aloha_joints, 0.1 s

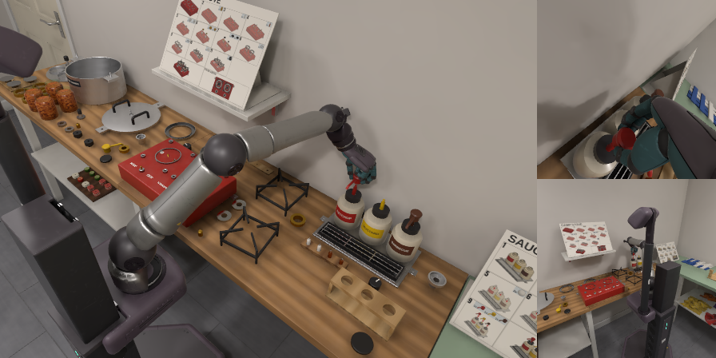R joints 32 45 25 51 130 -66 -113, 681 -304 205, 7 1 -100, 34 -94 1, 20, tips 16 28 124, 24 62 126, 6 63 125, -10 43 56, -22 42 51. Torso joints 616. Base. Camera -203 -621 942, 60 46 -65, 64 -77 5
[0.550, 0.785, 0.435, 0.888, 2.274, -1.145, -1.968, 0.20, 0.016, 0.028, 0.124, 0.024, 0.062, 0.126, 0.006, 0.063, 0.125, -0.010, 0.043, 0.056, -0.022, 0.042, 0.051, 0.616, 0.000, 0.000, 0.000]

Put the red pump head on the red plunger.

[0.553, 0.788, 0.433, 0.909, 2.270, -1.127, -1.952, 0.05, 0.019, 0.050, 0.116, 0.022, 0.049, 0.121, 0.006, 0.054, 0.121, -0.010, 0.043, 0.056, -0.021, 0.041, 0.051, 0.616, 0.000, 0.000, 0.000]
